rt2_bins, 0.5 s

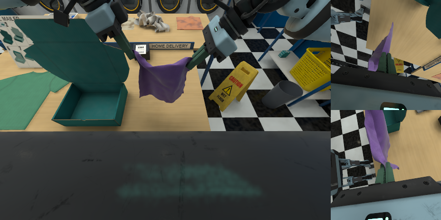R 439 -83 323, 1 58 -82, 100 -3 0, 2. L 451 106 352, 1 -32 -95, 99 13 -4, 2. Base. Head 0 60. Camera 132 0 560, 50 0 -87, 0 -100 0

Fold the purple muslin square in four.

0 132 124 142 112 129 128 243 128 131 126 124 126 115 255 128 128 128 128 128
